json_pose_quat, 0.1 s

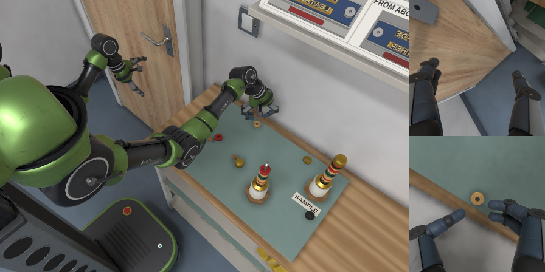R 725 -222 864, 3 -4 -100, -64 77 -5, 36, tips 0 -27 129, 12 26 131, -12 26 131. L 530 259 917, 64 10 -76, -61 -53 -59, 126, tips 0 75 145, 12 -74 147, -12 -74 147. Base. Camera 80 -552 1775, 39 39 -83, 68 -73 -2
{"right": {"position": [0.725, -0.222, 0.864], "rotation": [0.009, -0.341, 0.940, -0.024], "gripper": 0.036, "thumb": [0.000, -0.027, 0.129], "index": [0.012, 0.026, 0.131], "middle": [-0.012, 0.026, 0.131]}, "left": {"position": [0.530, 0.259, 0.917], "rotation": [0.207, -0.829, 0.438, -0.279], "gripper": 0.126, "thumb": [0.000, 0.075, 0.145], "index": [0.012, -0.074, 0.147], "middle": [-0.012, -0.074, 0.147]}, "base": [0.000, 0.000, 0.000]}

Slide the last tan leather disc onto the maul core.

{"right": {"position": [0.725, -0.222, 0.856], "rotation": [0.011, -0.341, 0.940, -0.024], "thumb": [0.000, -0.027, 0.130]}, "left": {"position": [0.530, 0.258, 0.917]}}
